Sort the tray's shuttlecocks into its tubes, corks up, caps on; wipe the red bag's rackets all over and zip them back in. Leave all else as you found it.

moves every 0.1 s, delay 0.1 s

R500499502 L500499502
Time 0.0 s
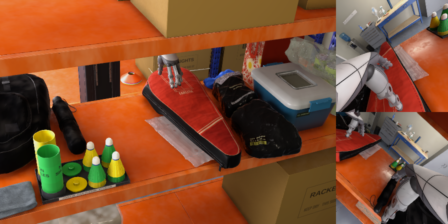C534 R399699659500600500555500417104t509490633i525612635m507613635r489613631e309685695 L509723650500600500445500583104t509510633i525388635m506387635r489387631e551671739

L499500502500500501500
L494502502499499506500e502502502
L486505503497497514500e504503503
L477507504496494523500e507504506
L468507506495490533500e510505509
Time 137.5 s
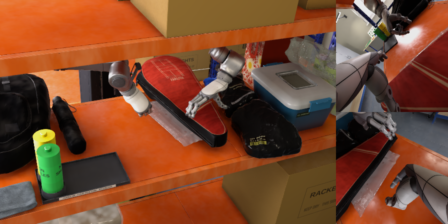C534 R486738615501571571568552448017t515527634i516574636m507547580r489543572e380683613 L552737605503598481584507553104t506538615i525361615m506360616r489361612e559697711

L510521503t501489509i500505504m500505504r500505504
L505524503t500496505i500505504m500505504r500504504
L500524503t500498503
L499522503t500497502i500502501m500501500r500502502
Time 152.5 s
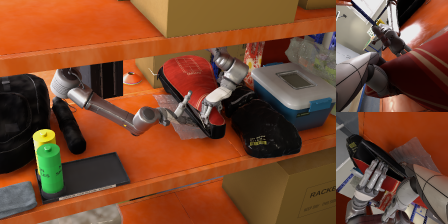C534 R539730613572450548541587528104t509490633i528659598m505669606r480660600e410708609 L556745605503598481585508553029t513480636i524436635m507435636r489420632e558700711

R489476493 Lt504471494r500503499
R487477491502500496500 Lt504474495i500506499m500504498r500502499
R484480490 Lt503477496i500506499m500503499r500501500
R483483490 Lt503477496
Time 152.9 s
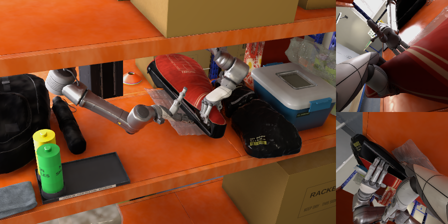C534 R533724610571448547542585530104t509490633i528661596m502670604r481661600e405704608 L555744605501598481584509553029t513479636i524433635m506434636r489422631e558699710

R482485489 Lt503477496
R482488489 Lt503476496
R481491489 Lt503476496
R481495489e492498501 Lt503476496
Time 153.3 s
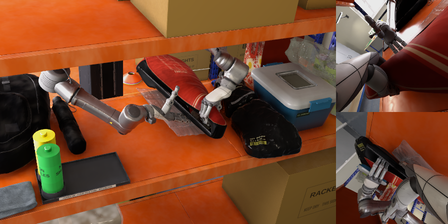C534 R525721605571447547544585530104t509490633i529661597m505670604r481661599e399701609 L555745605501598481584510554033t513480636i525428637m506432636r489421631e558700711

R481496489500500499500e494496500 Lt503476496
R480496489499500501500e492492500 Lt503476496
R480491489498500503500 Lt503476496
R483485490496500505500 Lt503476496
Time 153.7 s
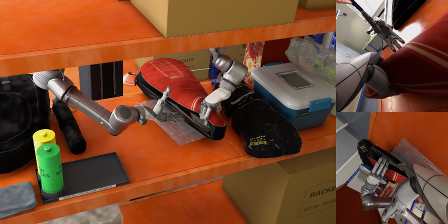C534 R517719600571447547544585530104t509490633i529655605m505666610r481656605e394698609 L555747605503598482584507554032t513480636i525432636m506432636r489421631e558700710

R488486494496500505500 Lt503476496
R494493498 Lt503476496
R499498501 Lt503476496
Lt503476496
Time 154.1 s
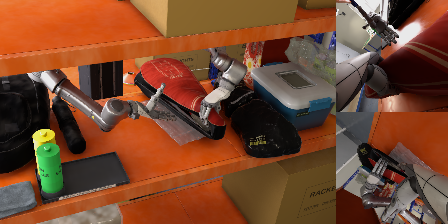C534 R512715597574453549538588526104t509490633i529655605m505666610r481656605e390692610 L555746605504598482584506554032t513480636i525432636m506432636r489421631e558700710

Lt503476496
Lt503476496
L499501503t502484498i499500500m500498500r500495500
L499506503t498511500i501474501m501472500r500479500
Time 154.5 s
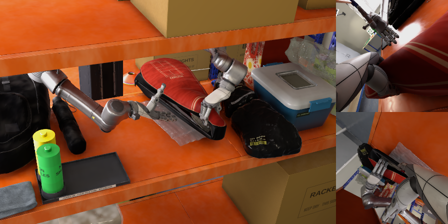C534 R512715597574453549539588526104t509490633i529655605m505666610r481656605e390692610 L555747605504598482584506554032t513480636i525432636m506432636r489421631e558700710

L499510503t495534494i503450494m500449493r500464496
L499510503t495537491i499452489m500449490r500463492
L499509503t496531487i497466486m499467489r500476493
L499509503t498520490m500487494r500486494
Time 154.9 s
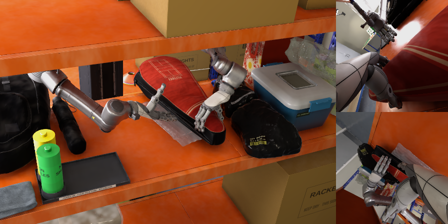C534 R512715596574453549539588526104t509490633i529655605m505666610r481656605e390692610 L555751605504598482584507554104t509512632i527385631m507385632r489387628e557703710

L499507503500500500500t499506497i499496498r500493497
Lt500498501i500503502
Lt500496502
Lt501497500
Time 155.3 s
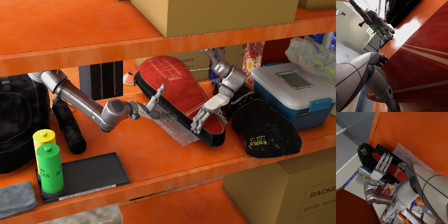C534 R512715597574453549539588526104t509490633i529655605m505666610r481656605e390692610 L555754605504598482584507554104t507528625i524371625m507372626r489373623e556704710

Lt500498500
hold
L500499502
hold
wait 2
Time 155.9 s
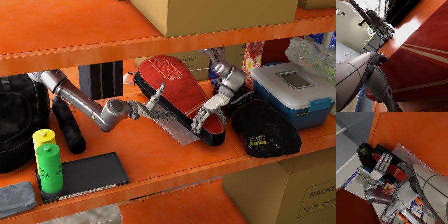C534 R512715597574453549539588526104t509490633i529655605m505666610r481656605e390692610 L555754605504598482584507554104t507523626i524373626m507372626r489372622e556704710

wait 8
L499497503
L499495503
L499493503
L499492503
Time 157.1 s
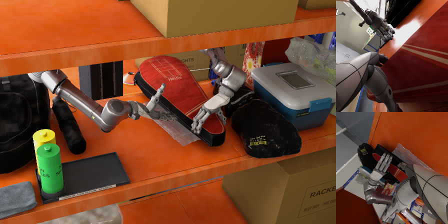C534 R512715597574453549539588526104t509490633i529655605m505666610r481656605e390692610 L555753605504598482584507554104t507523626i524373626m507372626r489372622e556704710

L500494503
hold
hold
hold
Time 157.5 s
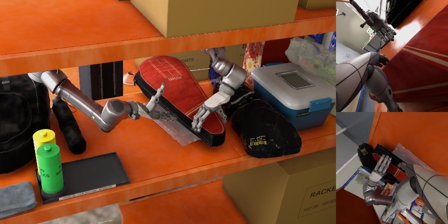C534 R512715597574453549539588526104t509490633i529655605m505666610r481656605e390692610 L555751605504598482584507554104t507523626i524373626m507372626r489372622e557703710

hold
L497500503t500498501i500503502m500502502r500503502
L495501503t501494503i500506504m500506504r500506504
L494502503t501491505i500509506m500509506r500509506
L495502503t501490505i500511506m500510506r500510506
L496501503t501494503i500511506m500511506r500511505
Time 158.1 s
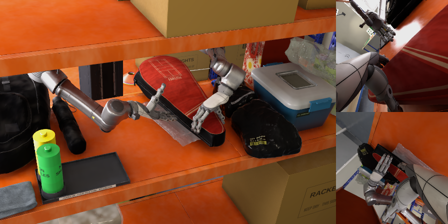C534 R512715597574453549539588526104t509490633i529655605m505666610r481656605e390692610 L554752605504598482584507554104t508518629i524378630m507378630r489378626e557704711

Lt500500499i500512504m500511503r500511503
L499498502t499512495i500501500m500511502r500511501
L500497502m500511500r500510500
L500497503m500511500r500510500
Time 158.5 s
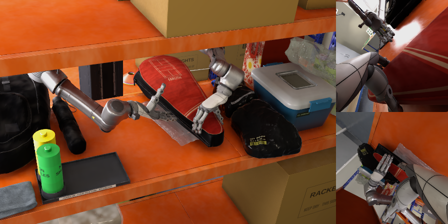C534 R512715597574453549539588526104t509490633i529655605m505666610r481656605e390692610 L553752605504598482584507554104t508520629i525387634m507392635r489392631e557705711

L500496503m500511500r500511500
L499496502m500512500r500513500
L499495502i500499500m500512500r500513500
L499496502t500504498m500512500r500513500
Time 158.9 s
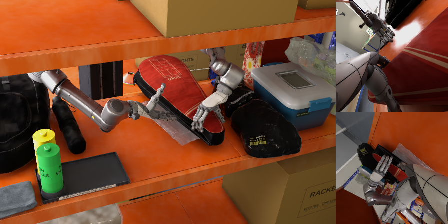C534 R512715597574453549539588526104t509490633i529655605m505666610r481656605e390692610 L553751606503598482584507554104t507526626i525383632m507404635r489402631e558704711

L500496503m500512500r500512500
L499496503m500512500r500512500
L499496502m500513500r500498500
L499496502m500513499
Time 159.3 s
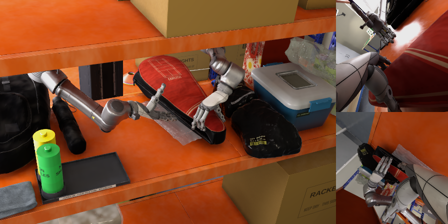C534 R512715597574453549539588526104t509490633i529655605m505666610r481656605e390692610 L553750606503598482584507554104t507527626i525382632m507415636r489413632e558704711

L499496502t499496501i500507502m500504498r500494500
L500496503500499500500t499478507i499518505m500508496r500498500
L500496503t499459511i499527506m499512495r500505500
Lt499453509i499526504m499516495r500507499
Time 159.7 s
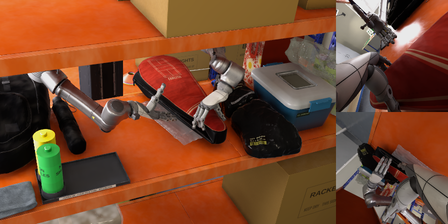C534 R512715597574453549539588526104t509490633i529655605m505666610r481656605e390692610 L553749606504598482584507554104t507526626i525390635m507418636r489408632e558703711

L499496502t501452500i499526498m499524494r500507499e497494497
L499496502t501457498i499521496m500525494r500507499
L499495502t500461497i499516495m500524494r500506500
L499496502t503458491i500519493m499533492r500506500
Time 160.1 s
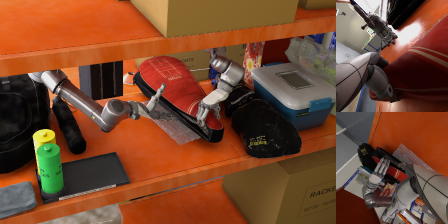C534 R512715596574453549539588526104t509490633i529655605m505666610r481656605e390692610 L553748606504598482584506554048t512490635i523422636m506428635r489416631e559702712

L499495502t502461490i500516494m498532492r500505500
L499495503t504457484i499521493r500505499
Lt504460484i499517495m498524489r500505499
L500497503t504462485i499515496r500505500
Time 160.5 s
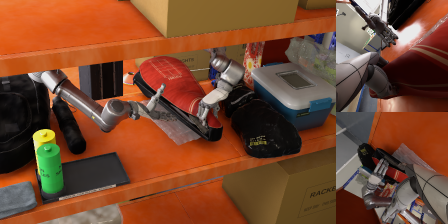C534 R512715597574453549539588526104t509490633i529655605m505666610r481656605e390692610 L553747606504598482584507554018t514475634i523439631m508441638r489423630e559701712

Lt503466486i499512496r500504500
Lt502472489i499510497m497518491r500503500
Lt501479492i499507498m498515492r500503500
Lt500487496i500502500m498512494r500501500
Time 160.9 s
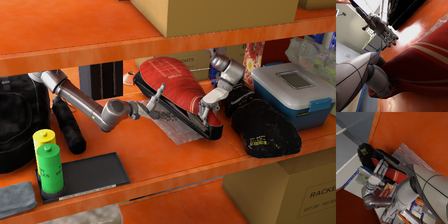C534 R512715597574453549539588526104t509490633i529655605m505666610r481656605e390692610 L553747606504598482584507554004t516466632i523446630m508445637r489427630e559701712

Lt499493498i500499501m499510495
L499498502t499495499i500497502m500509496
Lt500493499i500498502m498509496r500500501
Lt501491499i500499501m498509496r500499501
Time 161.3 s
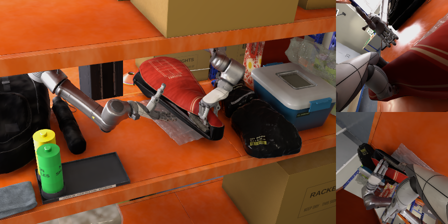C534 R512715596574453549539588526104t509490633i529655605m505666610r481656605e390692610 L553747606504598482584506554021t514480634i524441633m508443638r489428630e559701712

Lt501489499i501500500m499509496
Lt502485498i500502499r500501500
Lt503477497i499506498m499511494
Lt504466494i498512496m499515492r500503499
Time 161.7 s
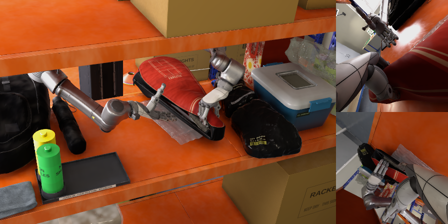C534 R512715597574453549539588526104t509490633i529655605m505666610r481656605e390692610 L553747606504598482584507554035t512489635i525436635m507441639r489427631e559701712

R501499503 Lt505453488i498519492m498518490r500505499
R509498509497499504500 L500496502t507446481i497522489m497520488r500506498
R518497516493498509500 L500494502t505454484i498516493m496518490
R525496521491498512500 L499492503t503469489i498507497m497514493r500504499
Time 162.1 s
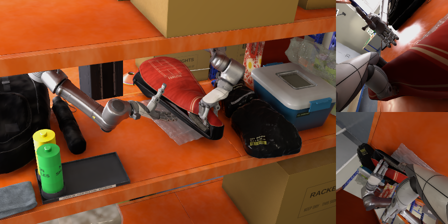C534 R513715598574455550537589525104t509490633i529655605m505666610r481656605e391691610 L553746606504598482584506554009t515472633i524448631m509446636r489430631e559701712

R527497522490498512500 L499493503t501481494i498500500m498511495r500502500
R527497523490498513500 L500495502t500489497i498496501m500508496r500500501
R526497522490498513500e531475498 Lt500493498i499497501m502507496
R524499520491498511500e531478499 L499498502499500501500t500494499i500498502m501507497
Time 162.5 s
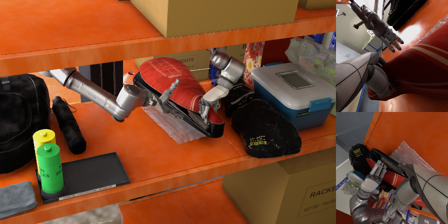C534 R525715606579476557519597514104t509490633i529655605m505666610r481656605e399683608 L553744606504598482584506554011t515472633i524445632m506446637r489431631e559700712

R521502518493498508500e527485500 Lt500492499i500499501m499508496
R516508515 Lt501489499i500500501m498507497
R513512511499500502500 Lt502488499i500501500
R510514510 Lt502484498
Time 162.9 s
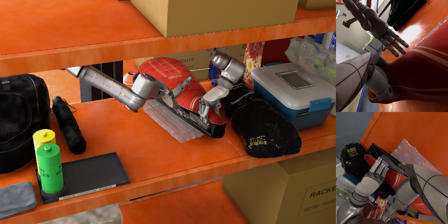C534 R534717613579491560507600506104t509490633i529655605m505666610r481656605e409676607 L553744606503598482584507554031t512487635i525437635m508443638r489430631e559700712

R509514509499500501500 Lt503478497i499506498m499510495r500502499
R508514509m500504495 Lt503469495i498510496m499512494r500503499
R507513508498500501500m500506493 Lt505458491i498516494m499515492r500505499
R506514507m500508491 Lt506449485i497521491m498518490r500506498
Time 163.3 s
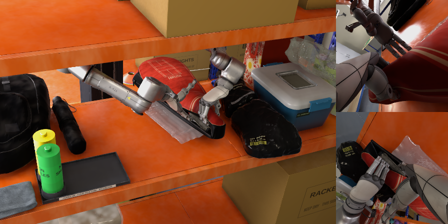C534 R539723616579492560506600505104t509490633i529654605m505662614r481656605e414679607 L553745606503598482584507554031t512488634i524438635m507443638r489430632e559700711

R506515507499501501500m500509489 Lt505453485i498517492
R505516506500501500500m501510487 Lt503467489i499510496m497514492
R505516506501500499500m501510486 Lt501481494i500503499m497510494r499504499
R506517507504500496500i500501500 Lt500489497i499499501m497508495r499503499
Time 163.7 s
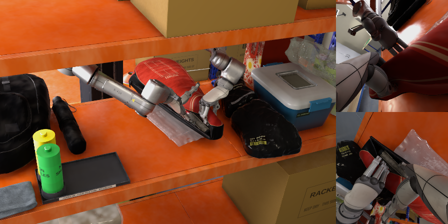C534 R542728618580494560505600504104t509490633i529655605m504666610r481656605e417682607 L553745606504598483584506554005t515469633i524448631m509447637r489431631e559700711

R507517507507500492500m501507490 Lt500492498i500498501m498507496r499502499
R506516506510500488500i501498503m500503495 Lt500491498i500499501m498507496
R504513505512500485500i502496504m500502497 Lt501488498i501500500r500502499
R499507501512500484500i503499501m499502496e495549505 Lt502486498i500501499m498508496r500501500
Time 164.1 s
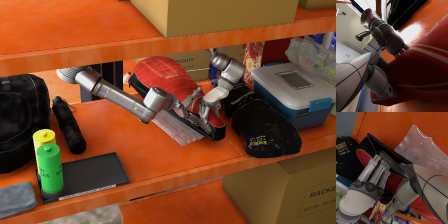C534 R545733620579483559513599511104t509490633i528658601m505668607r481656605e419692607 L553745606504598483584506554027t513485635i524439635m508444638r488429632e559700711

R493500496511500484500m499500498e494540505 Lt502484499i500502499m499508496
R490496494510500486500i501497503m499498501r501497503e491535506 Lt503478498i499506498m499510495r500502499
R490494494509501488500i499496504m500497503r501495506e493529505 Lt504466495i499512496m498514493r500505498
R491492494508501490500i498495505m501498504r501492509 Lt506451488i497519492m498518490r500506498
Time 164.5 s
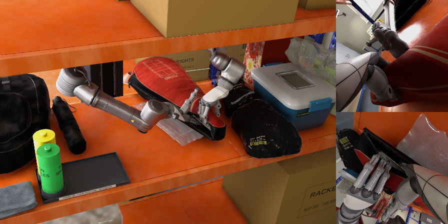C534 R544732619573461556531592524104t509490633i531658601m504666609r481659602e416706608 L553745605504598482584507554037t512492635i525435635m508441639r489428632e559700711

R491489493507500492500i497494507m502494508r501491510 Lt507442481i496524489m498520488r500507498
R490486493505500493500i496493508m503494508r501491510 Lt507446482i497519492m501519490
R490483493i496492510m504493508r501491510 Lt505454484i498512495m503515492
R489480492503501495500i497490511m505493508r501490511 Lt504464488i498508497m501514493
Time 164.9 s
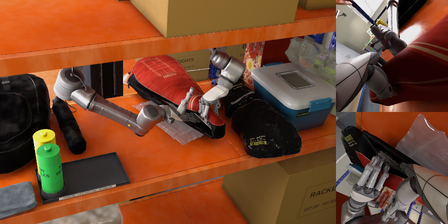C534 R540728617569450552539587531104t509490633i529657602m503667609r481657604e412710609 L553743605504598482584507554014t514477634i524447631m505446636r489432631e559699711

R490479492i498488513m507491509r502488512 Lt502473492i501505499m501512494r500502500
R494482495i499488513m508493507r502488513 Lt501481496i500501501m501510496r500501500
Ri501488513m508494506r503489512 Lt501486498i500499501m501508497
Ri502488513m506494506r503489512 Lt501490499i500499501m499507497r500501500
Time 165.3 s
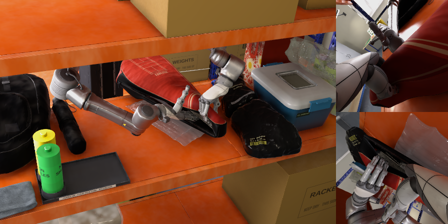C534 R536725614568448552540586532104t509490633i528658601m505668608r480659602e409709609 L553742605504598482584506555017t514478634i524443633m507445637r489432631e559699711

Ri503488513m503492508r502489512 Lt501488498i500501499
Rm498491510r499489512 Lt502486498i500503499m500506497
R500490501i500490510m494489511r497489512 Lt502482498i499506498
Ri499494505m490491509r495490510 Lt503479498m499508496
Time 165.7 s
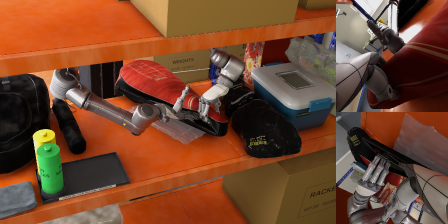C534 R537723614568448551541585532104t509490633i531653607m509665611r483657605e409709609 L553743605504598483583506555034t512490634i525435635m507444638r489433631e559699711

Ri498501498m492502498r495493506 Lt502479498i499507498
Ri499504496m494509491r497498501 Lt503478498i499508498m499507497r500501500
Ri499507492m499513485r500502497 Lt503477498
Ri498507492m504506493r503504495 Lt503477497i499508498
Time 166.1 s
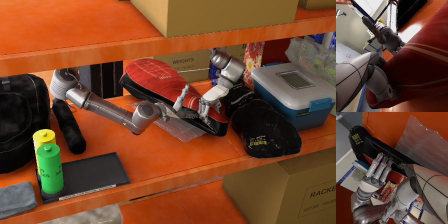C534 R537722614567446551543584533104t509490633i529652607m499662614r478653608e409709609 L553744605504598482584507555030t512487634i524436635m507446637r489433631e559700711

Ri498506492m505500500r506504496 Lt502477497i499508498m499507496r500501500
Ri499502498m504500501r508502499 Lt502476496i499508498
Ri501497504r507499502 Lt503475496i499508498m499508496r500501500
Ri502494508m502500500r500497504 Lt503475495i499509497r500502500
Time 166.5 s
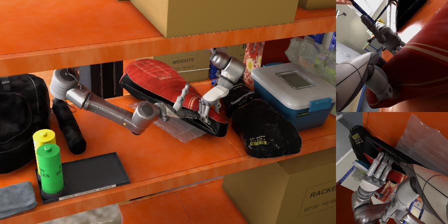C534 R537722614567446550543584533104t509490633i527660598m503668608r484660601e409709609 L553744605504598482584507554026t513484635i524438635m507447637r489435631e559700712

Ri501496505m501497503r496496504 Lt503474495m499508496
Rr495497503 Lt503474495i499509497
Rr496497503 Lt503474495r500502499
Rm500499501r494496505 Lt503473494i499509497m499508495
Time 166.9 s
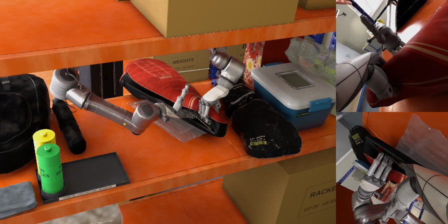C534 R537722614567446550543584533104t509490633i528656603m505666610r484658603e409709609 L553744605504598482584506554021t513481634i524440634m507447636r489436631e559700712

R501498503r493494507 Lt503472494m499509495
R503499505r492493508 Lt503473494
R505499507m500501499r494492508 Lt502476495i499506498m499507496
R507500508m500502498r498493507 Lt502480496i499504499m500506497
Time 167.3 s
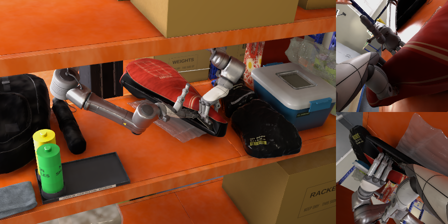C534 R537722614567446551543584532104t509490633i528656604m505665611r478657605e409710609 L553744606504598482584506554017t514479634i524442633m506449636r489438630e559700712

R507501507m500503497r503498502 Lt501485497i500501500m500504498r500499501
R505503505m500503497r508500500 Lt501488498i500500501m500503498
R502505503r512501498 Lt501490499i500499501r500499501
R498506501m499503496r513501498 Lt501489499m500503498
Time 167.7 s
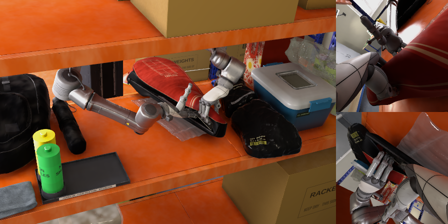C534 R540723616567446551543584533104t509490633i529655605m505666611r479656606e411711609 L553744606504598482584506554022t513482634i525439634m507448636r489437631e559700712

R495505499m499505492r507500498 Lt502485498r500501500
R492501496m498506492r497500500 Lt502481497i499506498m500505497
R489498493m498506492r492500501 Lt503476497i499509498m499507497r500502499
R487496492m498506492r487498504 Lt503469495i498512496m498509496r500503499
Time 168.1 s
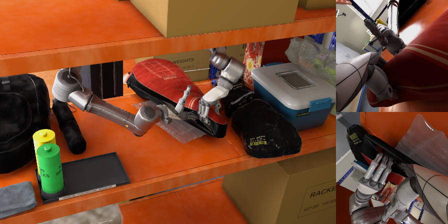C534 R538725615567445550544584533104t509490633i529655605m505665612r489656604e410712610 L553745605504598482584506554030t512487635i525435636m507446637r489436632e559700712

R487495492i501501498m500503495r486495506 Lt504460491i497517494m498511494r500504498
R486493491498500502500i501502496m502505493r494498502e495488497 Lt504462491
R485492490498500503500i501504493r502500500e493484497 Lt503469492i499511496r500503499
R485490490497500504500i501506491m501501499r506501499 Lt502478494i500506498m500508495r500501500
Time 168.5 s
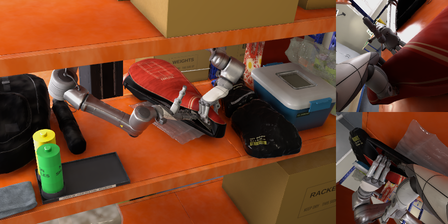C534 R533723611567446551543584533104t509490633i529653607m504670606r475656606e406709609 L553745605504598482584506554015t514477634i523443633m506448636r489438631e559700711

R486490492496500505500i501506492 Lt501484496i500502499m500506496
R490489494493500509500i500502498 Lt501489498i499500500m500505497
R495488498490500512500i499496506 Lt501491499i500500501m500504498
R498487501488500514500i498495507m500501498 Lt501491499i500501501r500501500
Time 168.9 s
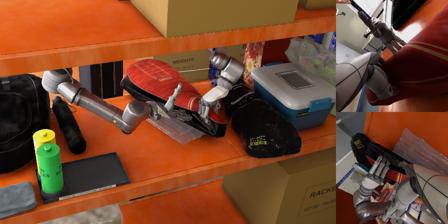C534 R528719608571454553537589528104t509490633i530657601m505669606r480657605e402701608 L553745605505598483584506554020t514479634i524440634m506447636r489437631e559700711

R500488502488500514500i498495507m500503495 Lt501490499i500502500m500504498
R500489502489500513500i500501500m500504493
R499491501491500510500i501502497m501503495 Lt502484498i499506498m500506496
R498494500494500506500i501502497m502503496 Lt502479497i499509497m500509495
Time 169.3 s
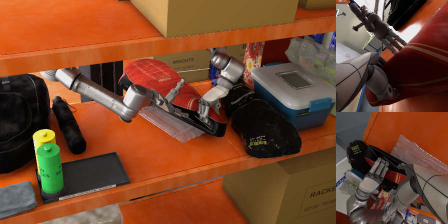C534 R529716609578475558519597515104t509490633i528652608m504666609r481657605e402687607 L553744605504598482584506554029t513485635i525435636m507444638r489436632e559700711

Rm502502498 Lt503471495i498512496m499511494r500504499
Ri500501499m500498503 Lt504462491i498517494m498513493r500504498
Rm499497504 Lt504461490m498513493r500504498
L499498503498501501500t503468491i498511496r500503499
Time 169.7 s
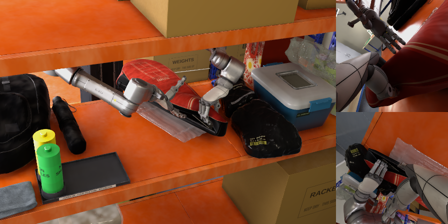C534 R528715608579482559514598511104t509490633i529654605m506668606r481657605e403683607 L553744605504598483583506555020t514480634i524441634m506446637r489439631e559700711

Rm499499502 Lt502477494i498506498m500508496r500501500
R501499503 Lt501485497i499502500m500506497
R501499504 Lt500490498i500499501m500504498
Lt500492499i501498501m500504498r500499500
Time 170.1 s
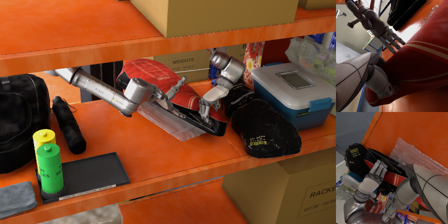C534 R528715608579483559514598510104t509490633i529655605m505666609r481657605e403683607 L553744606504598482584507554013t514475634i524444633m506448636r489440630e559700712

Rm500498501 Lt501492499i500499500m499503498
Rm500499501 Lt501491499i500501500
Lt501490499i500502500r500499500
Li500502500m500505498
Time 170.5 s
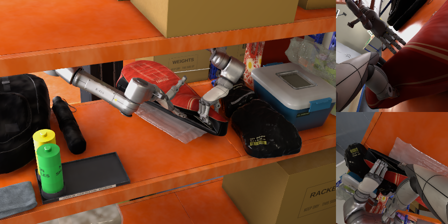C534 R528715609579483559514598511104t509490633i529655605m505665611r481657605e403683607 L553744606504598482584507555028t513485635i524436635m506445637r489438631e559700712

Lt502484499i500505499m500506497
Lt503478497i499508497m500507496
Lt503471495i499512496m499510494r500502500
Lt504466493i498513495m499511494r500502499
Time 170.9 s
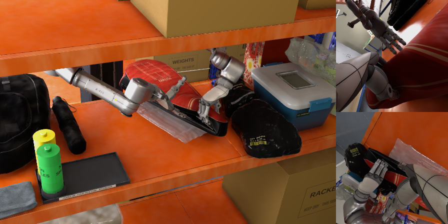C534 R528715609579483559514598511104t509490633i529655605m505665611r481657605e403683607 L553744606504598482584507555031t512488635i525436636m507445638r489437631e559700712

Lt504462491i498515495m499512494r500503499
Lt504462490i498514495m499512493r500503499
Lt503466491i498511496
Lt502474493i498506498m497507496
